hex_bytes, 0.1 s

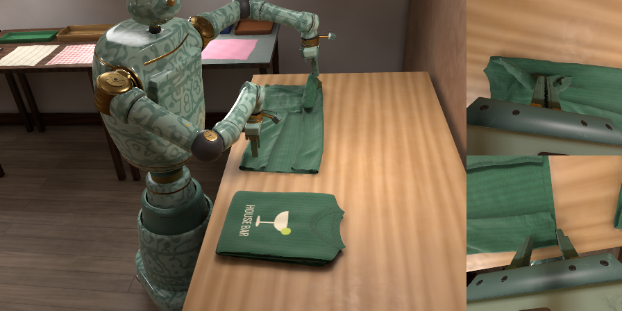R -10 918 1391, 0 100 1, -16 0 -99, 46. L 254 841 1795, 16 99 -3, -26 1 -97, 3. Base. Camera 993, -5 56 83, 100 10 0

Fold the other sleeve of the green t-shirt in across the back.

80080080080080080095E7CB7F781D801824809F58800800800
